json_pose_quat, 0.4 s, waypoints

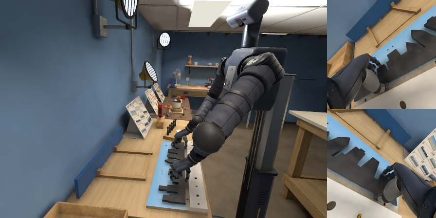R 333 -214 34, 0 0 -100, 100 -2 0, 43, tips 15 7 125, 15 85 125, 6 45 63, -10 43 56, -22 42 51. L 337 131 35, 0 0 -100, -100 2 0, 38, tips 15 -11 124, 15 -84 125, 6 -46 62, -10 -43 56, -22 -42 50. Base. Camera 375 884 614, 7 -96 -27, -100 -8 4
{"right": {"position": [0.333, -0.214, 0.034], "rotation": [0.002, 0.714, 0.700, 0.000], "gripper": 0.043, "thumb": [0.015, 0.007, 0.125], "index": [0.015, 0.085, 0.125], "middle": [0.006, 0.045, 0.063], "ring": [-0.010, 0.043, 0.056], "little": [-0.022, 0.042, 0.051]}, "left": {"position": [0.337, 0.131, 0.035], "rotation": [0.001, -0.700, 0.714, -0.001], "gripper": 0.038, "thumb": [0.015, -0.011, 0.124], "index": [0.015, -0.084, 0.125], "middle": [0.006, -0.046, 0.062], "ring": [-0.010, -0.043, 0.056], "little": [-0.022, -0.042, 0.050]}, "base": [0.000, 0.000, 0.000]}

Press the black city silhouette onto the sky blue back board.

{"right": {"position": [0.333, -0.215, 0.032], "rotation": [0.003, 0.714, 0.701, 0.001], "gripper": 0.028, "thumb": [0.017, 0.034, 0.121], "index": [0.018, 0.058, 0.121], "little": [-0.021, 0.041, 0.051]}, "left": {"position": [0.336, 0.131, 0.033], "rotation": [0.000, -0.701, 0.714, -0.001], "gripper": 0.023, "thumb": [0.018, -0.037, 0.120], "index": [0.017, -0.056, 0.121]}, "base": [0.000, 0.000, -0.001]}
